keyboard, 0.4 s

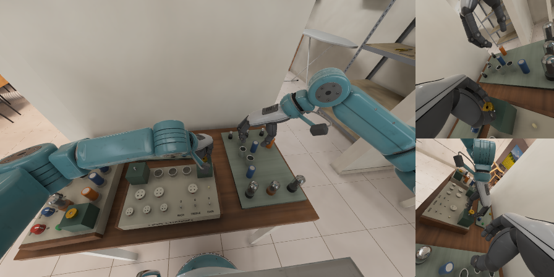R 149 337 309, -1 100 0, -94 -1 35, 46, tips 15 17 124, 21 77 125, 4 77 125. L -13 412 293, 1 100 1, -48 2 -88, 18, tips 16 -29 124, 22 -62 125, 4 -61 125. Base. Head -6 47. Camera 551, 0 73 69, 100 0 0

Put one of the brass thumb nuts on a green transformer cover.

L> f8 x15
